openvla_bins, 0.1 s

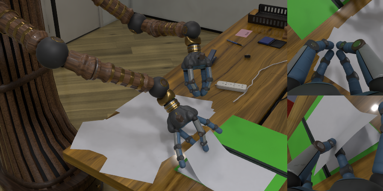R 222 197 1449, 59 81 -6, -49 42 76, 0, tips 0 -9 182, 126 0 171, 0 8 183, -126 0 171. L 249 -14 1707, 12 99 -7, -61 2 -79, 15, tips 0 17 179, 17 0 179, 0 -18 179, -17 0 179. Base. Camera 998, -2 -85 -52

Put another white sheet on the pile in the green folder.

128 132 130 130 127 129 0 128 128 128 128 128 128 128 128 128 128 128 128 128 128 128 128 128 128 20 128 128 128 128 128 128 128 128 128 128 128 128 128 128 128
